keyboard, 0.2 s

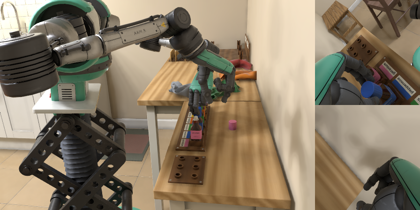R 133 271 737, 0 100 1, 100 0 10, 11, tips 15 29 124, 15 65 126, 6 44 74, -10 40 66, -21 39 60. L 115 414 1025, 0 100 0, 41 0 91, 24, tips 16 -27 125, 24 -66 125, 6 -66 125, -10 -41 63, -21 -39 57. Camera 524, -2 35 93, 100 7 0

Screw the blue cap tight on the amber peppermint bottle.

R> x1 L> e5 x15
